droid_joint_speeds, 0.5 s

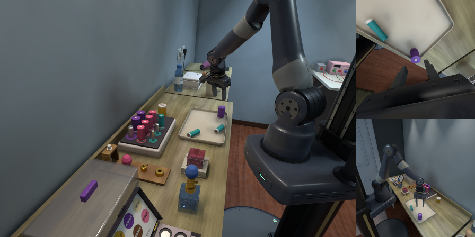R joints 66 34 98 -26 46 -82, 170 -417 940, -25 -20 -95, 56 -83 3, 47. Torso joints 528. Base. Camera 527 545 1344, -13 -87 -48, -99 13 4

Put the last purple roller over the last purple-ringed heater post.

[0.20, 0.21, -0.06, 0.02, -0.15, -0.06, 0.58, 0.000, 0.000, 0.000, 0.000]
